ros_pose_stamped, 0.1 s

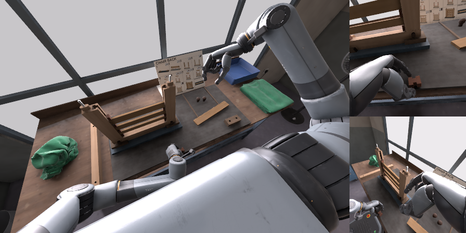R 413 -324 445, -30 36 -88, 87 49 -10, 18, tips 17 22 123, 26 70 125, 6 44 75, -13 40 67. L 320 -148 30, 3 -42 -91, -95 -30 11, 20, tips 17 -22 124, 26 -71 125, 6 -44 75, -13 -40 67. Base. Head -24 55. Camera 116 -30 742, 52 -23 -82, -41 -91 0
right_pose: {position: {x: 0.4132, y: -0.3241, z: 0.4448}, orientation: {x: -0.501, y: -0.831, z: -0.079, w: 0.228}}
right_gripper: {position: 0.0182}
right_thumb: {thumb_x: 0.0173, thumb_y: 0.0223, thumb_z: 0.1234}
right_index: {index_x: 0.0256, index_y: 0.0699, index_z: 0.1246}
right_middle: {middle_x: 0.0056, middle_y: 0.0439, middle_z: 0.0747}
right_ring: {ring_x: -0.0131, ring_y: 0.0403, ring_z: 0.0668}
left_pose: {position: {x: 0.3200, y: -0.1477, z: 0.0299}, orientation: {x: 0.795, y: -0.567, z: 0.136, w: 0.166}}
left_gripper: {position: 0.0196}
left_thumb: {thumb_x: 0.0167, thumb_y: -0.0215, thumb_z: 0.1239}
left_index: {index_x: 0.0257, index_y: -0.0715, index_z: 0.1253}
left_middle: {middle_x: 0.0056, middle_y: -0.0438, middle_z: 0.0748}
left_ring: {ring_x: -0.0131, ring_y: -0.0402, ring_z: 0.0666}
base: {forward: 0.0000, left: 0.0000, turn_left: 0.000}
head: {pan: -0.418, tilt: 0.960}

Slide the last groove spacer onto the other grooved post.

right_pose: {position: {x: 0.4133, y: -0.3240, z: 0.4448}, orientation: {x: -0.501, y: -0.831, z: -0.079, w: 0.228}}
right_gripper: {position: 0.0185}
right_thumb: {thumb_x: 0.0172, thumb_y: 0.0216, thumb_z: 0.1233}
right_index: {index_x: 0.0261, index_y: 0.0694, index_z: 0.1246}
right_middle: {middle_x: 0.0056, middle_y: 0.0441, middle_z: 0.0751}
right_ring: {ring_x: -0.0134, ring_y: 0.0408, ring_z: 0.0663}
left_pose: {position: {x: 0.3201, y: -0.1475, z: 0.0299}, orientation: {x: 0.796, y: -0.567, z: 0.136, w: 0.166}}
left_gripper: {position: 0.0106}
left_thumb: {thumb_x: 0.0167, thumb_y: -0.0275, thumb_z: 0.1239}
left_index: {index_x: 0.0247, index_y: -0.0656, index_z: 0.1252}
left_middle: {middle_x: 0.0056, middle_y: -0.0438, middle_z: 0.0749}
left_ring: {ring_x: -0.0132, ring_y: -0.0402, ring_z: 0.0665}
